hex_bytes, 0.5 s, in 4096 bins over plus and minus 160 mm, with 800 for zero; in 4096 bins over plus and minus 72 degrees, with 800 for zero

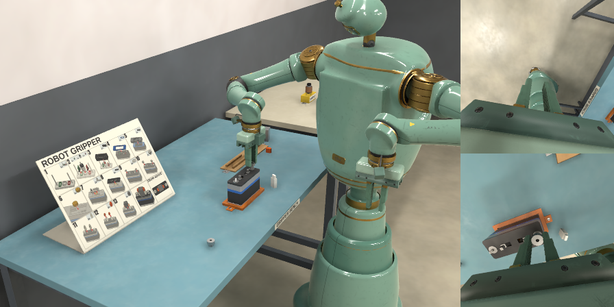R 61 728 1546, 0 100 1, 61 -1 79, 23. L 374 659 1117, -1 100 0, -85 0 53, 23. Base. Camera 845, -1 41 91, 100 2 0

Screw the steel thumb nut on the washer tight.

7FF803802800802E1CE0D800800800800800800CB0800800800
